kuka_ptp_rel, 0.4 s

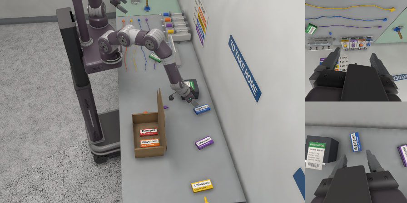R joints 49 57 9 89 -97 -26 52, 468 -516 977, 55 3 -84, 4 -100 -1, 62. L joints 68 -4 39 125 90 39 9, 300 406 1136, 68 1 -73, 23 94 23, 94. Torso joints 851. Base. Camera -116 -1465 2186, 21 63 -75, 95 -32 0

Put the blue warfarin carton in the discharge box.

R: PTP_REL {A1 -0.04, A2 6.75, A3 1.16, A4 -7.51, A5 4.55, A6 -2.61, A7 -6.14}
